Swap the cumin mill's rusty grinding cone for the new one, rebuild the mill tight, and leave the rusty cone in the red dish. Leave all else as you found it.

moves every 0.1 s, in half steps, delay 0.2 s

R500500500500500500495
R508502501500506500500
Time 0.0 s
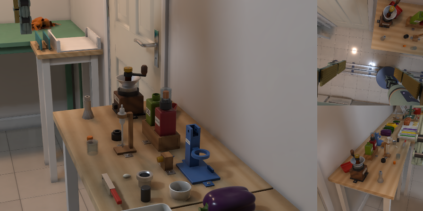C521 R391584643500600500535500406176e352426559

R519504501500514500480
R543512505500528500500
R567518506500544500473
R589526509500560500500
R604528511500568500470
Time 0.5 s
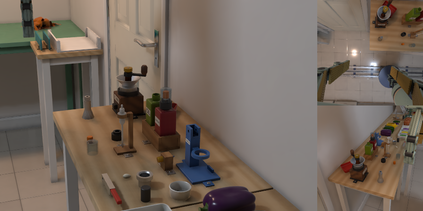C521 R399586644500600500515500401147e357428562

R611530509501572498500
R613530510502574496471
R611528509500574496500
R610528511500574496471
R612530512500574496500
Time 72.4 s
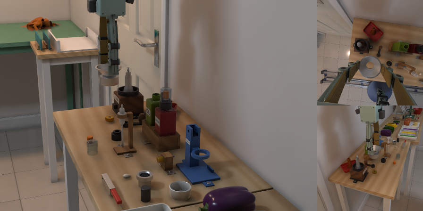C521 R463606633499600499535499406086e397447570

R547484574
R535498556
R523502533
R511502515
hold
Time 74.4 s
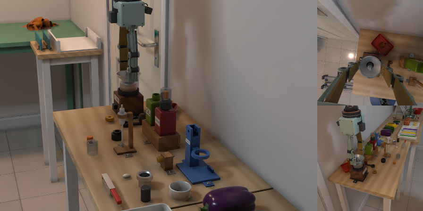C521 R475623651500600500535500406086e410465585

R500508500
hold
hold
R500500500500500500517
hold
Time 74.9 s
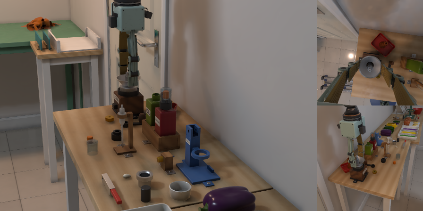C521 R475625651500600500535500406086e410466586

hold
hold
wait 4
R500488500
R500472500
R500446500
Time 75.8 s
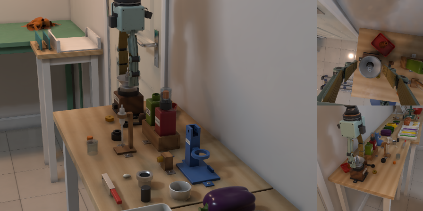C521 R475625651500600500535500406104e410466586

R499426497500500500497
R499418491500498500500
R499430482499496502488
R500464459498490504500
R497494434498484504475
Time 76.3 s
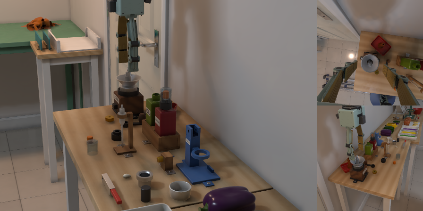C521 R474609650501600501536500407104e404457579

R496524416498480504500
R494546411498478506482
R494568420498476506500
R496582431498476506484
R496592446498476506500
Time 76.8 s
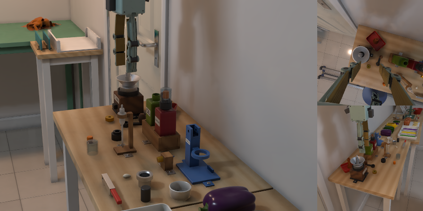C521 R473611633498600500549501413070e406453572

R498598458498476506487
R499592467498478504500
R498584473498480504495
R498560484499486502500
R499536493500492500500
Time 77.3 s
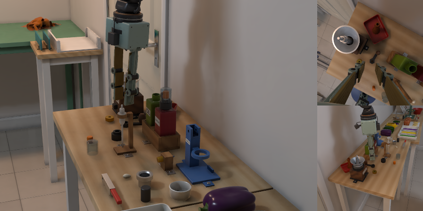C521 R473637619493600499568504427041e419464573

R499514497
hold
R500500500
hold
hold
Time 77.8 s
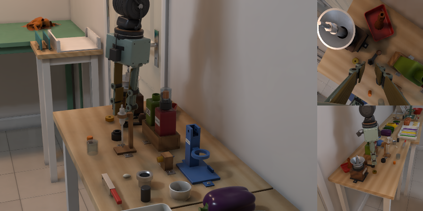C521 R472644617492600498572504431040e421467574

R500508500
R500516500
R500528500500498500500
R500532500
R500530500
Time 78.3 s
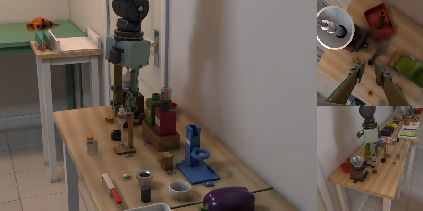C521 R472646617492600498572504431040e422468575

R498522499
hold
R500502500
hold
R500500500500500500460
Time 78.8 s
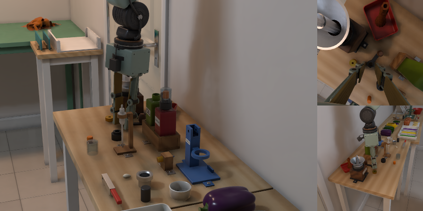C521 R472652617492600498572504431040e424472577

hold
hold
hold
hold
hold
hold
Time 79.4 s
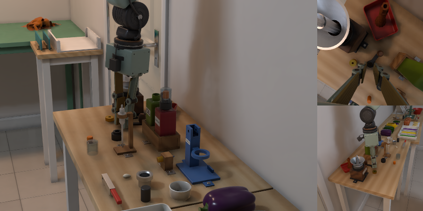C521 R472652617492600498572504431026e424471577

hold
R500488500
R500474500
R501448498
R500426500
R500406500
R500398500
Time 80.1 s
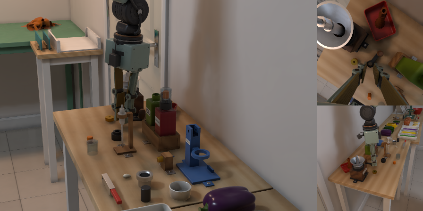C521 R472644617493600498572504431025e420465573

R500396500
R501396503
R502406510498504504500
R502424522498510504500
R503454545498518504500
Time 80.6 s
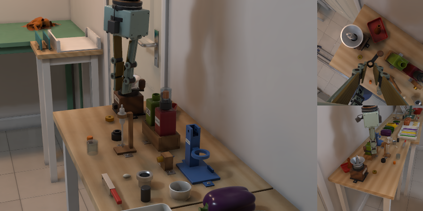C521 R472620617493600499572504431025e411453566

R502480568500528506500
R503498590499536508500
R506502600501540509500
R505502597503540508500
R504504584504536506500
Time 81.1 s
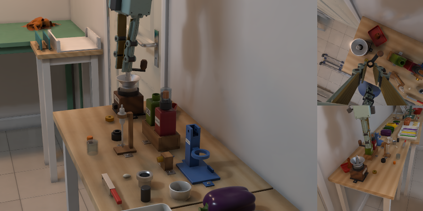C521 R473608633487599499554506416025e410457573

R502504562505526504500
R501502539504516502500
R501500518
hold
R500502500502500501500
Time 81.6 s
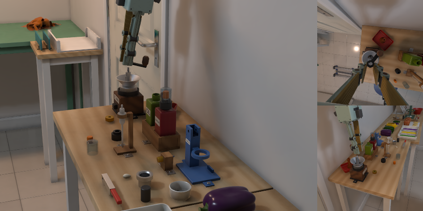C521 R474608649483599502532507406025e413464580

hold
hold
R500504500
R500512500
R500524500
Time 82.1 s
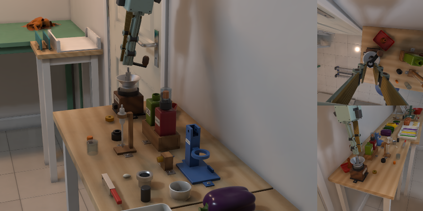C521 R474609650483599503532509406025e413464580

R500530500
R500526500
R500518500
R500510500
R500508500
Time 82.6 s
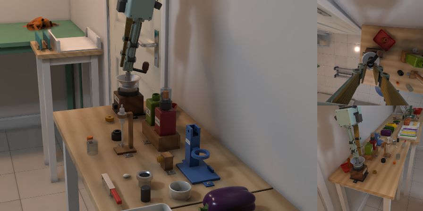C521 R474614650483598503532509406025e415466581

R497504501
R496502500
R493502501
R493502501501498498500
R495502502499500493500
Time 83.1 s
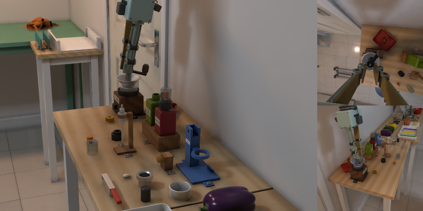C521 R473616650483599503532509406025e415466581

R493502501498500488500
R493502501497500486500
R495500502497500486500
R495500502496500488500
R497500501498498490500
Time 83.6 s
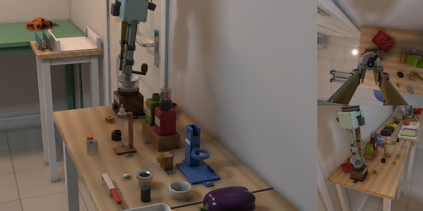C521 R472617650492600502532505405025e410463582

R500502500
R502502501499500497500
hold
hold
R500500500501500498500
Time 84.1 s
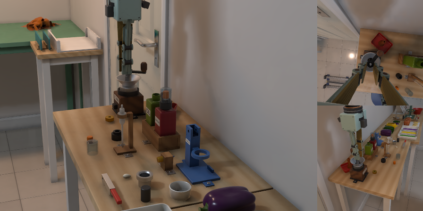C521 R472617650500600500533500406025e406461583

R500500500
hold
hold
R500504500
R500508500
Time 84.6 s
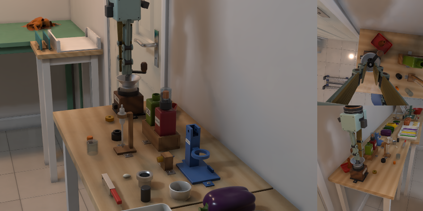C521 R472617650500600500533500405025e406461583

R500512500
R500510500
R500506500
R500502500
hold
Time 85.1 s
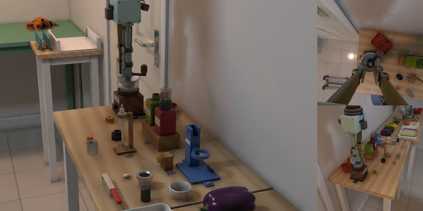C521 R472619650500600500533500406025e407462584

hold
R500502500500500500514
hold
hold
hold
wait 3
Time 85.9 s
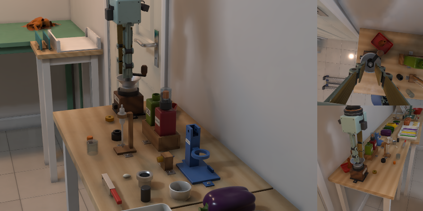C521 R472620650500600500533500405040e407462584

hold
R500488500
R500474500
R500450500
R499436497500498500500
R493442486500490500500
R484466472499482502500
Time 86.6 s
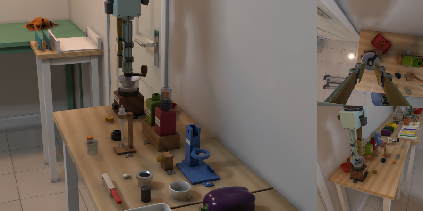C521 R472610650501600500533500406040e404458581

R475500457499470502500
R466528442499460502500
R462552436497452501500
R463566437497450501500
R471572451497452501500
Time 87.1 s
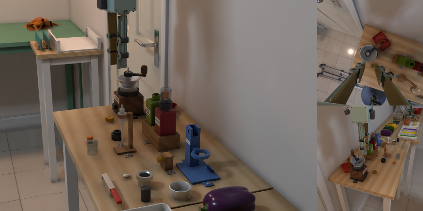C521 R466610640500600501556500417040e400452575

R480570466499458502500
R489552480499470502500
R496532490498482499500
R497512497498492499500
hold
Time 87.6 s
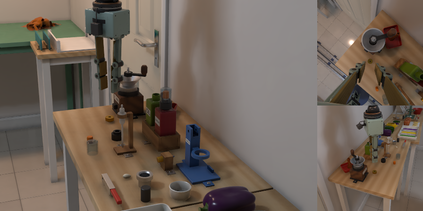C521 R460627630500600500582500443040e403453575

hold
R500500500
hold
hold
hold
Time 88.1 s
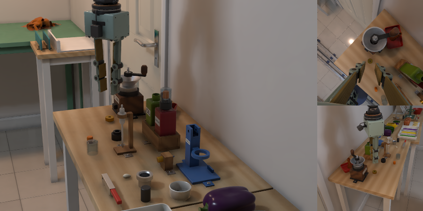C521 R460628630500600500583500444040e404454576

R500508500
R500520500
R500540500
R500556500
R502566501
R500568500
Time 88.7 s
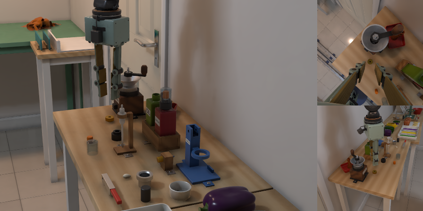C521 R460634630500600499583500444040e405457577

R500562500
R498556499
R500540500
R500526500
R500510500
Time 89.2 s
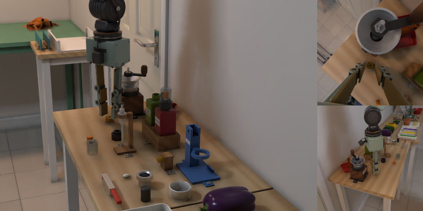C521 R460650630500600499583500444040e412467584

hold
hold
R500500500502502501460
hold
R500500500500500500500
hold
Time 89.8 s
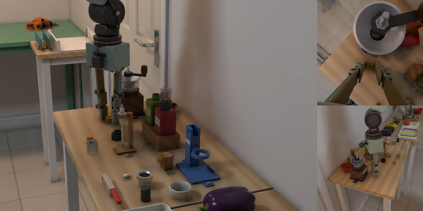C521 R460652630500600500583500444038e414469585

hold
hold
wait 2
R500488500
R500470500
R500440500
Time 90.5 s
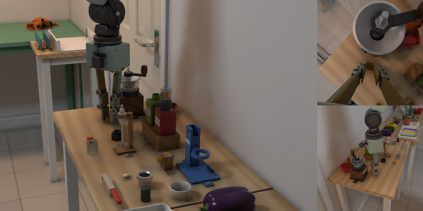C521 R460652630500600500583500444027e413468585

R500418500
R500400500
R502394501499496502500
R504404506497476501500
R507422509497452501500
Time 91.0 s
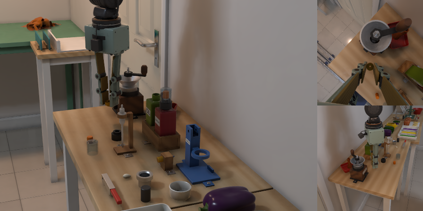C521 R460633630501600501583500444027e404455576

R511448515497432501500
R512468518499422502500
R513482521500420500500
R514482519500420500500
R514480519500420500500
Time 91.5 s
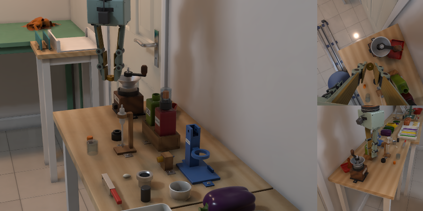C521 R462617633500600500600500494027e401451574

R514480519500420500500
R513480521500420500500
R514480519502420501500
R515482521503420499500
R515484521503420499500
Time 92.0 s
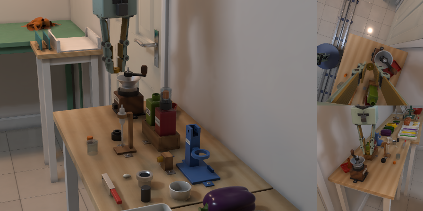C521 R465612638500600499582501558027e401452575

R515486521501418498500
R517490522500418500500
R518494525500420500500
R517496527500420500500
R517498527501420498500
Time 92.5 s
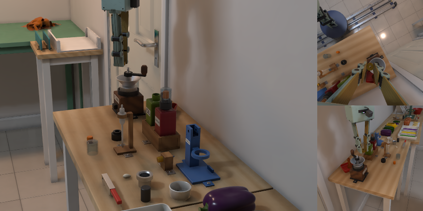C521 R470608644500600500520500598027e402454576

R516498524501422498500
R513496521503436499500
R511496515503452499500
R505500509500474500500
R501502503500490500500
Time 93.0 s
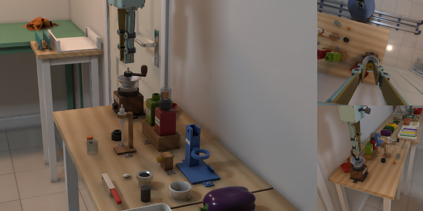C521 R474607651500600500449500586027e405458580

R500500500
hold
hold
hold
R500510500
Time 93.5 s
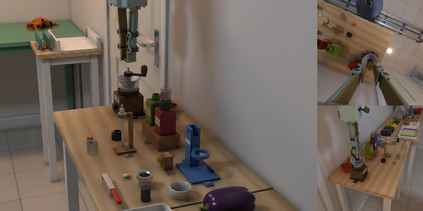C521 R475607651500600500442500581027e405458580

R500518500
R500524500
R500520500
R500518500
R500514500
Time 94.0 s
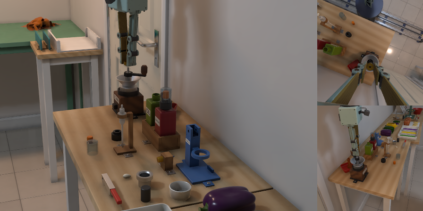C521 R475611651500600500442500581027e406460581

hold
hold
hold
R500504500
R500510500
R500512500
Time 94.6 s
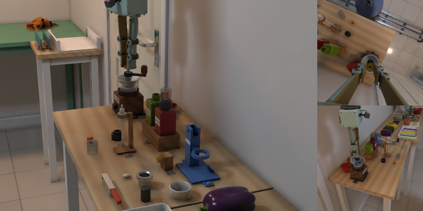C521 R475613651500600500442500581027e407461582

R500510500
hold
R500504500500506500500
R500504500500534500500
R500504500500564500500
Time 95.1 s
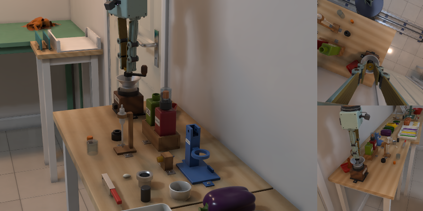C521 R475615651500600500442500582027e407462583

R500504500500580500500
R500504500501584498500
R500504500500584500500
R500504500500584500500
R500504500500582500500
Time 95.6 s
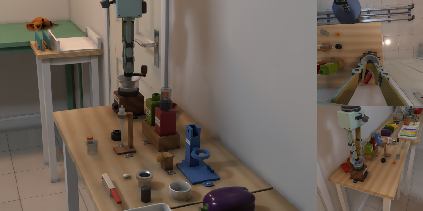C521 R475615651500600500492500600027e407461583

R500504500500582500500
R500504500500582500500
R500504500500584500500
R500504500500584500500
R500504500500584500500
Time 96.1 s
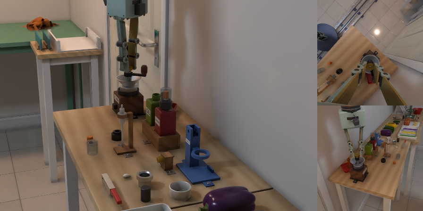C521 R475615651500600500569500573027e407462583

R500504500500582500500
R500504500500582500500
R500504500501582498500
R500504500500584500500
R500502500500584500500
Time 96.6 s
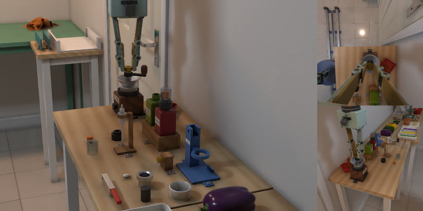C521 R474615651500600500600500505027e407462583

R500502500500582500500
R500502500500582500500
R500502500500582500500
R500502500500582500500
R500502500500582500500
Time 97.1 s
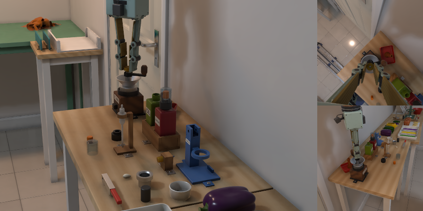C521 R474615651500600500580500440027e407462583

R500502500500582500500
R500502500500582500500
R500502500500582500500
R500502500500582500500
R500502500500582500500
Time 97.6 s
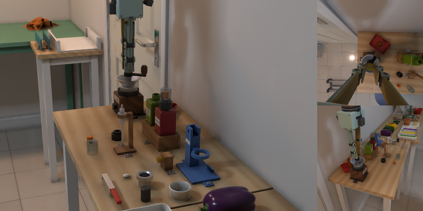C521 R474615651500600500509500400027e407461583

R500502500500582500500
R500502500500582500500
R500502500500582500500
R500502500500582500500
R500502500500582500500
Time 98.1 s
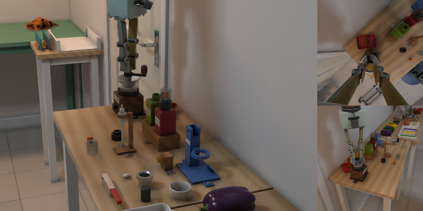C521 R474615651500600500438500422027e407461583

R500502500500582500500
R500502500500582500500
R500502500500582500500
R500502500500582500500
R500502500500580500500
